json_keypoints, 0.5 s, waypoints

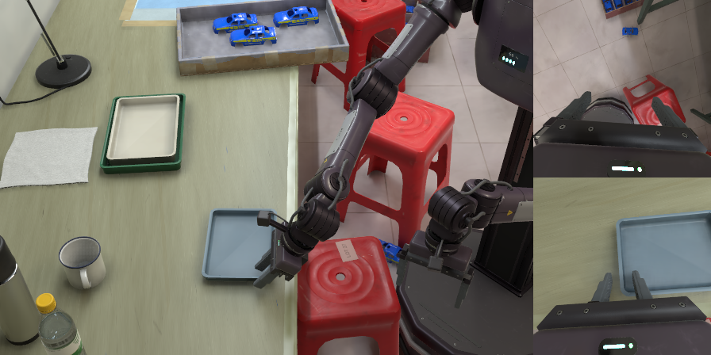R 706 -199 29, 40 -41 -82, -71 -71 1, 36. L 508 87 65, 14 3 -99, 33 -94 2, 110. Camera 1280 487 1142, -48 -55 -68, -73 68 -3
{"right": {"points": [658.3, -150.2, 127.9, 725.9, -179.3, 29.1, 686.2, -218.9, 29.4]}, "left": {"points": [491.8, 83.0, 183.3, 529.3, 25.4, 65.5, 486.8, 148.2, 63.5]}}

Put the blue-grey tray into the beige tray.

{"right": {"points": [657.2, -151.6, 122.7, 725.1, -180.4, 23.9, 685.4, -220.0, 24.2]}, "left": {"points": [491.6, 83.0, 183.2, 529.1, 25.4, 65.3, 486.6, 148.2, 63.5]}}
